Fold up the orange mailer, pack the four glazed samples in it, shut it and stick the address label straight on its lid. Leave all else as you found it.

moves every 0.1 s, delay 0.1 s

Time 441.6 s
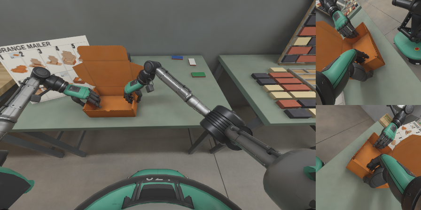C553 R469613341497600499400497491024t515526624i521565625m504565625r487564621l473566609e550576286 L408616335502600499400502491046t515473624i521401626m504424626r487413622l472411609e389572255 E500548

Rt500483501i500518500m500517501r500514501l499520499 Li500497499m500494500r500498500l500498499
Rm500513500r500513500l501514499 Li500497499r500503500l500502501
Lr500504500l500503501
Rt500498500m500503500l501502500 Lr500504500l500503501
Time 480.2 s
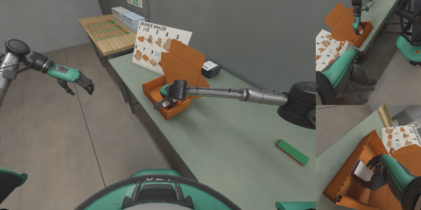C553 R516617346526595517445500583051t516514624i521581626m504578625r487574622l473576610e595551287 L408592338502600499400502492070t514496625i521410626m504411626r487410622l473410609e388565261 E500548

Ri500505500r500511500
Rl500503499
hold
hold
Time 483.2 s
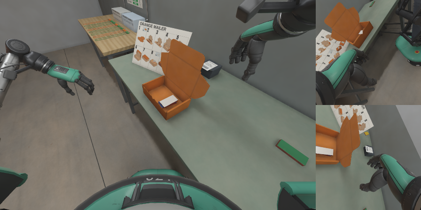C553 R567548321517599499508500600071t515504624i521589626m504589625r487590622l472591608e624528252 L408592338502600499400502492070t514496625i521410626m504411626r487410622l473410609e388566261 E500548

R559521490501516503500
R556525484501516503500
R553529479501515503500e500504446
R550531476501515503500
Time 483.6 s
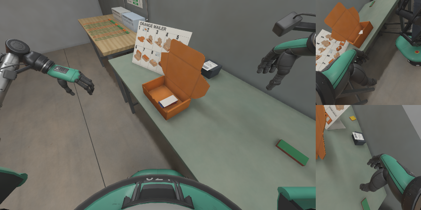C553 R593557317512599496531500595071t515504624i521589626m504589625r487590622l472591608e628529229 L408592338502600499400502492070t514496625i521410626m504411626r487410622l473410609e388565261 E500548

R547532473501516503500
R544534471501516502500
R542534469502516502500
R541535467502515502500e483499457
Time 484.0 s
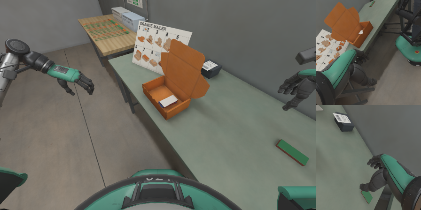C553 R613571306507600495552500585071t515504624i521589626m504589625r487590622l472591608e625530206 L408592338502600499400502492070t514496625i521410626m504411626r487410622l473410609e388565261 E500548

R541536466502515502500e482500463
R540537467502516502500e483499468
R539538468502516502500e485499475
R538539468502515502500e487501481
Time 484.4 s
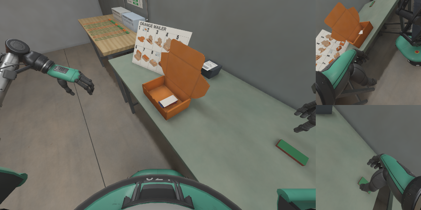C553 R631587291503600498570500571071t515504624i521589626m504589625r487590622l472591608e618529190 L408592338502600499400502492070t514496625i521410626m504411626r487410622l473410609e388565261 E500548

R535542471502513502500e491502487
R530543475501510501500e495505492
R518528485e498504496
R506509495e499502498
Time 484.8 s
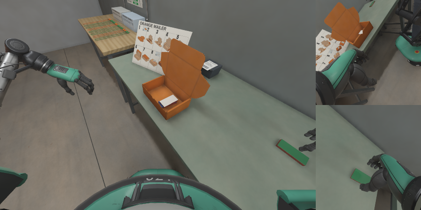C553 R645604278499600500583501557071t515504624i521589626m504589625r487590622l472591608e614530184 L408592338502600499400502492070t514496625i521410626m504411626r487410622l473410609e388565261 E500548

Re500499499
R499499500500501500500
hold
hold
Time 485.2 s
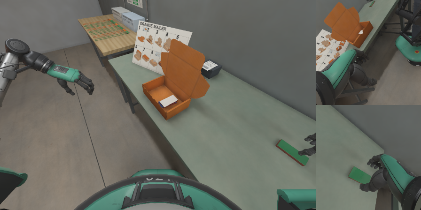C553 R647607277500600500583500555071t515504624i521589626m504589625r487590622l472591608e614531183 L408592338502600499400502492070t514496625i521410626m504411626r487410622l473410609e388565261 E500548

hold
hold
R500499501
hold
R500499501
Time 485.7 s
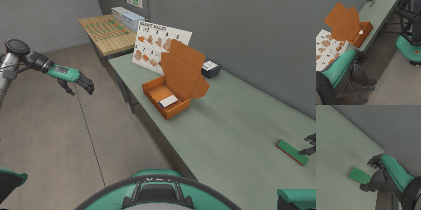C553 R647607277499600500583501555071t515504624i521589626m504589625r487590622l472591608e614531183 L408592338502600499400502492070t514496625i521410626m504411626r487410622l473410609e388565261 E500548

hold
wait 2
R503515500500499500500
R505529500500498500500
R504530500
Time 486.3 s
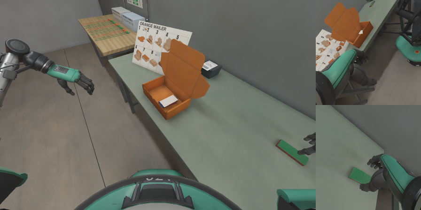C553 R647609277499600500583501555071t515504624i521589626m504589625r487590622l472591608e615531184 L408592338502600499400502492070t514496625i521410626m504411626r487410622l473410609e388565261 E500548

R502523500
R500517500
R499513500
R500507500
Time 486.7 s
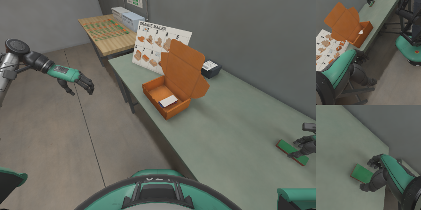C553 R648620277499600500582501557071t515504624i521589626m504589625r487590622l472591608e617533188 L408592338502600499400502492070t514496625i521410626m504411626r487410622l473410609e388565261 E500548

R500502500
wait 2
Rt500504500i500498500m500497501r500497500l500497501
Rt500506500i500496500m500495501r500495500l500495501
Ri500496500m500495500
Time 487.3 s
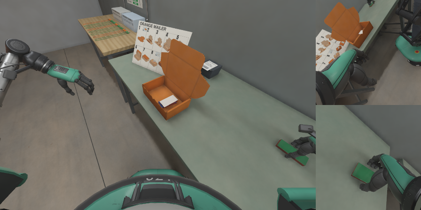C553 R648622277499600500582501557069t516504624i521589626m504588625r487589622l472591609e617534189 L408592338502600499400502492070t514496625i521410626m504411626r487410622l473410609e388565261 E500548

Rt499505500i500496500m500495500r500495500l500496500
Rt499505500i500496500m500495500r500495500l500496500
Rt500505500i500496500m500495500r500495500
Rt500499500i500495500m500495500r500495500l500497500
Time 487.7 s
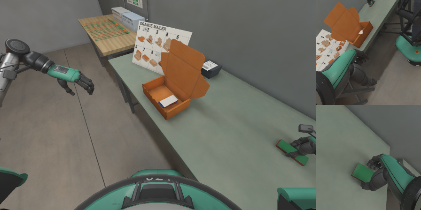C553 R648622277499600500582501557057t515511624i521584626m504582625r487583622l473584610e617534189 L408592338502600499400502492070t514496625i521410626m504411626r487410622l473410609e388565261 E500548

Rt500498500i500495500m500495500r500495500l500497500
Ri500495500m500495500r500495500l500497500
Ri500495500m500495500r500495500l500497500
Ri500495500m500499500r500495500l500497500
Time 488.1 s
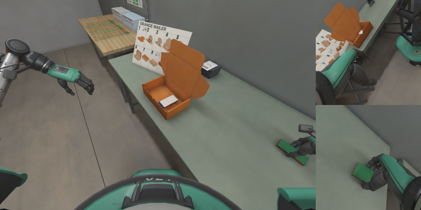C553 R648622277499600500582501557051t515511624i521578626m504576625r487576622l473580610e617534189 L408592338502600499400502492070t514496625i521410626m504411626r487410622l473410609e388565261 E500548

Ri500494500m500501500r500495500l500497500
Ri500494500r500498500l500497500
Rt500502500i500499500m500499500l500497500
Rt501514499i500496499m500496499r500498499l500494500
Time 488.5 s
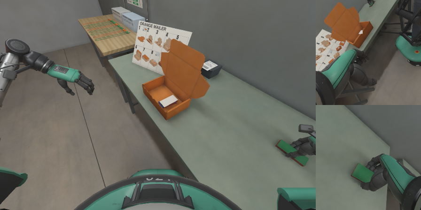C553 R648622277499600500582501557050t515509624i521572626m504575625r487572622l473576610e617534189 L408592338502600499400502492070t514496625i521410626m504411626r487410622l473410609e388565261 E500548

Rt501525496i500490497m500493498r501497499
Rt502532494i499485496m500492498r501496499
Rt501529494i499484496
Rt501530494i499482496m500491498r500495499l500497500
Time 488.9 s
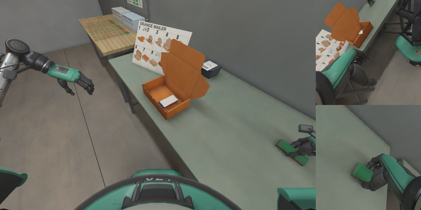C553 R648622277499600500582501557045t516513624i521572625m504573625r488572622l473571610e617534189 L408592338502600499400502492070t514496625i521410626m504411626r487410622l473410609e388565261 E500548

hold
hold
R496485506m501492498e498501496
R491469514
R483461527
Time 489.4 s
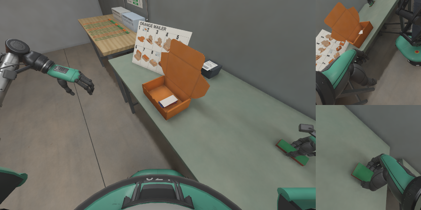C553 R647620278499600500583501556044t516513624i520572626m504572625r487571622l473568610e617534188 L408592338502600499400502492070t514496625i521410626m504411626r487410622l473410609e388565261 E500548

R475461537
R471463544
R470467547
R470470548e517506547
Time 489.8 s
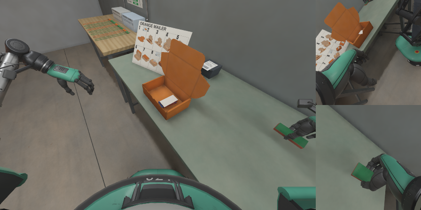C553 R638603293500600500583500556044t516513624i520572626m504572625r487571622l473568610e621533196 L408592338502600499400502492070t514496625i521410626m504411626r487410622l473410609e388565261 E500548

R469471548500499500500
R467471547500495499500t500531493
R464470545500491499500
R461470540500486500500
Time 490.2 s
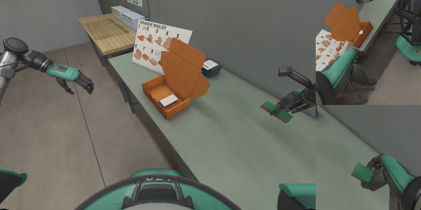C553 R625590313500600500581500559044t516513624i520572626m504572625r487571622l473568610e628533216 L408591338502600499400502492070t514496625i521410626m504411626r487410622l473410609e388565261 E500548

R457469535501483500500
R452469527501482500500
R448468518500482500500
R445469508500482500500e497491525
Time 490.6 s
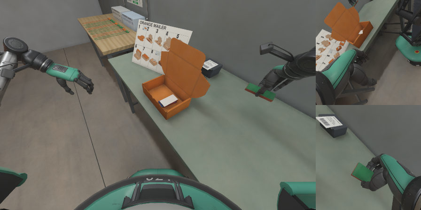C553 R607578329500600500565500576044t515513624i520572626m504572625r487571622l473568610e628532233 L408591338502600499400502492070t514496625i521410626m504411626r487410622l473410609e388565261 E500548

R444471499500482500500e497490521
R444472490501482500500e497491516
R445475482500483501500e497493514
R445477478500482501500e496492515
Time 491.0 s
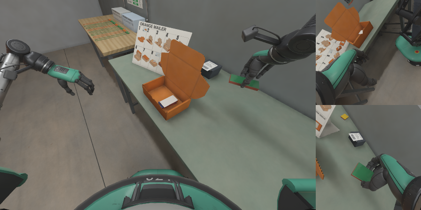C553 R583566330501600500543499590044t515513624i520572626m504572625r487571622l473568610e627530243 L408592338502600499400502492070t514496625i521410626m504411626r487410622l473410609e388566261 E500548

R444480477500482500500e495489517 Le499499500
R442485480500482500500
R440492484499482500500
R440503494499482501500
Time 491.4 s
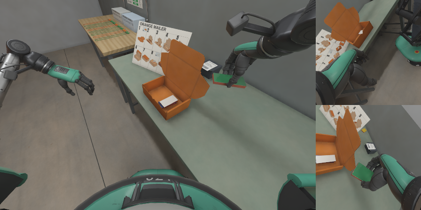C553 R558558321500600501518499598044t515513624i520572626m504572625r487571622l473568610e624525251 L408592338502600499400502492070t514496625i521410626m504411626r487410622l473410609e388565261 E500548

R442514505499482501500e479493540
R449527517500483501500t499531493i500482495e478498539
R458536527500483501500
R467543533500482501500
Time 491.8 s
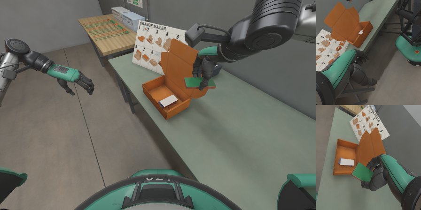C553 R534562323500600500492500600044t515513624i520572626m504572625r487571622l473568610e616522268 L408592338502600499400502492070t514496625i521410626m504411626r487410622l473410609e388565261 E500548

R473546536501482501500
R477547537501482501500
R479549535501482501500e480519520
R482553529501483501500e483519516
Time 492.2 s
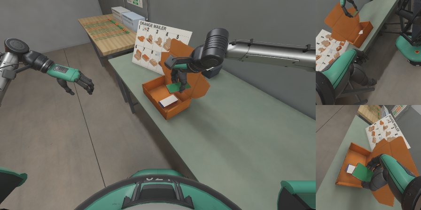C553 R521581337500600499465501594044t514513624i521572626m504572625r487572622l473568610e607529279 L408592338502600499400502492070t514496625i521410626m504411626r487410622l473410609e388565261 E500548

R487555522501484501500e485521512
R494550513501490501500
R500541505
R503531501
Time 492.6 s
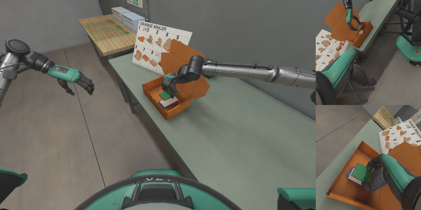C553 R515604346500600499445501584044t514513624i521572626m504572625r487572622l473568610e601538285 L408592338502600499400502492070t514496625i521410626m504411626r487410622l473410609e388565261 E500548

R502521500501500500500t502531493
R501513500
R500509500
R500505500
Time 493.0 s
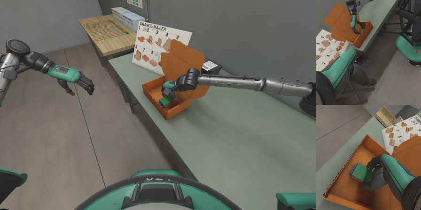C553 R515614347500600500445500584044t514513624i521572626m504572625r487572622l473568610e600543285 L408592338502600499400502492070t514496625i521410626m504411626r487410622l473410609e388565261 E500548

R501502500
hold
R501499500
hold
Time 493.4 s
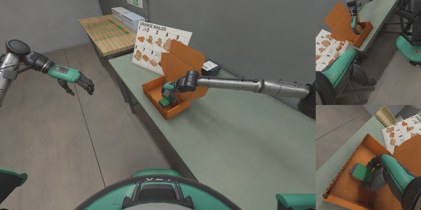C553 R515616347500600500445500584044t514513624i521572626m504572625r487572622l473568610e599543285 L408592338502600499400502492070t514496625i521410626m504411626r487410622l473410609e388565261 E500548

hold
Rt501516498i500491498m500496499r500498500
Rt499500500i500499500m500499500r500499500
Rt500499500i500501500m500501500r500501500l500501500
Rt500499500i500502500m500502500r500502500l500502500
Rt500499500i500503500m500503500r500503500l500503500
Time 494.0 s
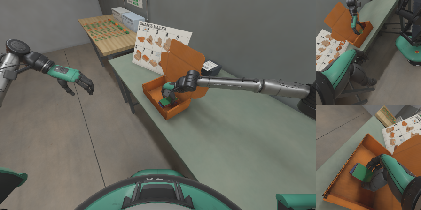C553 R515616347500600500445500584048t514510624i521573626m504573626r487572622l473568610e600543285 L408592338502600499400502492070t514496625i521410626m504411626r487410622l473410609e388565261 E500548

Rt500498500i500503500m500503500r500503500l500504500
Rt500495500i500510500m500509500r500510500l500512500
Rt501491500i500514500m500514500r500514500l500518500
Rt501495500r500513500l500515499
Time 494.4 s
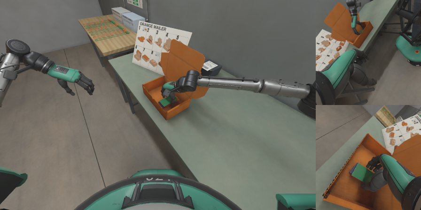C553 R515615347500600500445500584055t514508624i521578626m504578626r487577622l473574610e600543285 L408592338502600499400502492070t514496625i521410626m504411626r487410622l473410609e388565261 E500548

Rt500499500
Rt500501500l500503499
Rt500501500
hold
